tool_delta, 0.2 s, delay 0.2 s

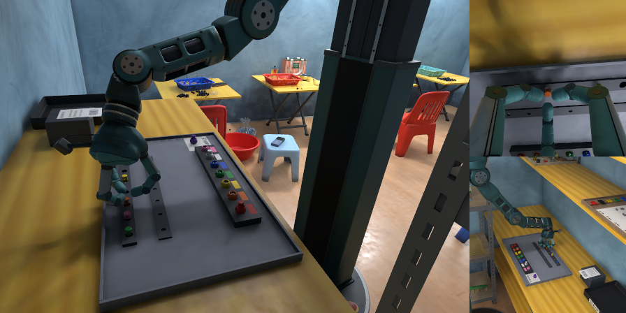R -198 362 500, 0 100 0, 25 0 97, 17, tips 0 -17 136, 14 8 136, -15 8 136. Base. Camera 394, 2 46 89, 100 -5 0

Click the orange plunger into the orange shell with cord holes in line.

R500500507500500500498t500501500i500500500m500500500 B500500500
